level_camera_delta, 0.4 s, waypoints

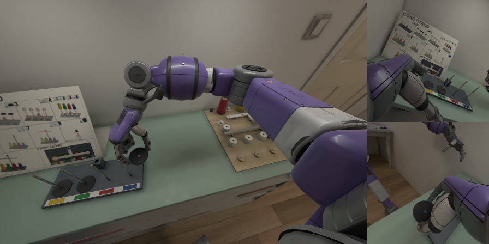R -138 332 188, 23 94 -24, -73 0 -68, 33, tips 15 15 125, 15 80 125, 7 45 63, -10 43 56. L -463 314 -60, 73 50 47, 55 0 -84, 96, tips 15 12 123, 21 -106 124, 4 -106 125, -13 -107 122. Base. Head -29 46. Camera 490, 0 72 70, 100 0 0

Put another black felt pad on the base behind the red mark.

R370487476501505500485t501512499i501488499m500500500r500500501 L500500500500500500500 B500500500 E501500
